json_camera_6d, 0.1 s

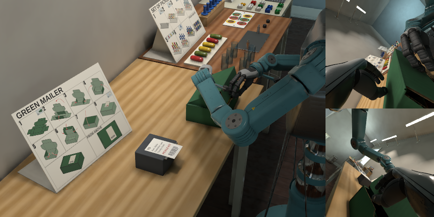R 290 -57 1797, -53 84 1, -54 -33 -77, 15, tips 15 32 124, 21 62 126, 4 61 125. L 174 -100 1813, 4 48 88, -7 88 -47, 19, tips 14 -30 124, 21 -65 126, 4 -65 126. Base. Camera 1912, 0 -83 -55
{"right": {"position": [0.290, -0.057, 1.797], "rotation": [0.648, 0.417, -0.637, -0.542, -0.335, -0.771], "gripper": 0.015, "thumb": [0.015, 0.032, 0.124], "index": [0.021, 0.062, 0.126], "middle": [0.004, 0.061, 0.125]}, "left": {"position": [0.174, -0.100, 1.813], "rotation": [0.997, 0.047, -0.069, -0.074, 0.879, -0.472], "gripper": 0.019, "thumb": [0.014, -0.030, 0.124], "index": [0.021, -0.065, 0.126], "middle": [0.004, -0.065, 0.126]}, "base": [0.000, 0.000, 0.000]}

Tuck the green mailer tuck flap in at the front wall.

{"right": {"position": [0.289, -0.058, 1.797], "rotation": [0.646, 0.418, -0.638, -0.543, -0.335, -0.770], "gripper": 0.016, "thumb": [0.015, 0.032, 0.124], "index": [0.021, 0.062, 0.126], "middle": [0.003, 0.064, 0.126]}, "left": {"position": [0.175, -0.099, 1.814], "rotation": [0.997, 0.045, -0.070, -0.073, 0.879, -0.472], "gripper": 0.022, "thumb": [0.016, -0.027, 0.125], "index": [0.021, -0.065, 0.126], "middle": [0.004, -0.065, 0.126]}, "base": [0.000, 0.000, 0.000]}
